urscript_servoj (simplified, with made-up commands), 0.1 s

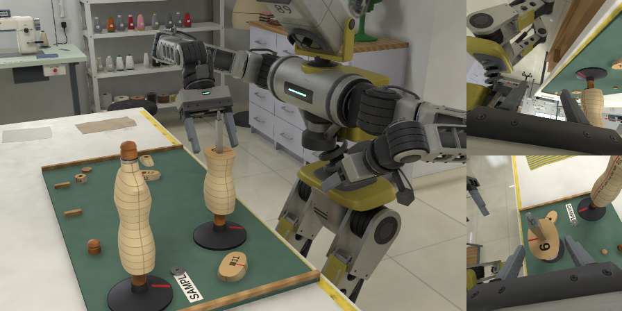R joints 106 19 -87 99 -71 58 -5, 401 107 222, 5 61 -79, 100 -8 0, 75. L joints 96 120 -87 135 -40 84 -74, 200 282 159, 0 -74 -67, 100 0 0, 65. Torso joints 377. Base. Camera 874 1023 613, -46 -81 -38, -87 49 0
right: servoj([1.8558, 0.3324, -1.5213, 1.7266, -1.2315, 1.0053, -0.0846])
right: rq_move(80)
left: servoj([1.6728, 2.0940, -1.5203, 2.3500, -0.7023, 1.4708, -1.2995])
left: rq_move(105)
set_torso([0.377])
set_base([0.000, 0.000, 0.0000])

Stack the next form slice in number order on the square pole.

right: servoj([1.8621, 0.3910, -1.5032, 1.7643, -1.2092, 1.0314, -0.1012])
set_base([0.000, 0.000, 0.0001])
